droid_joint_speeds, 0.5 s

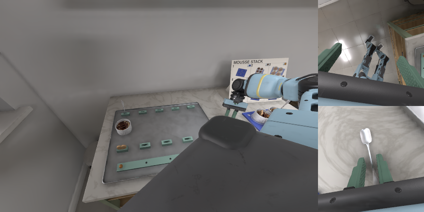R joints 83 94 -94 69 119 -84 -152, 228 -666 20, -21 39 -90, 88 47 0, 22. L joints 144 74 -86 129 121 -111 90, 303 332 335, -1 0 -100, 49 -87 -1, 110. Torso joints 455. Base. Head -39 42. Camera 149 -53 537, 57 -47 -67, -64 -77 0

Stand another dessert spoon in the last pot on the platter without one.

[-0.03, -0.04, -0.03, -0.04, 0.03, 0.04, -0.03, 0.80, 0.00, -0.01, 0.00, 0.00, 0.00, 0.00, 0.01, 0.00, 0.000, 0.000, 0.000, 0.000, 0.00, 0.00]
